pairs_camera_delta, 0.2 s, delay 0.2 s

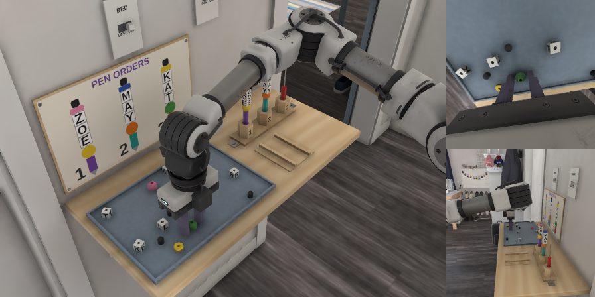R -62 148 829, 1 76 65, 70 -47 55, 29. Camera 670, -1 -76 -65

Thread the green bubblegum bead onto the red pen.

position x=+0 y=+0 z=+0 rotation rx=+0.0 ry=+0.0 rz=+0.1 grip=-29
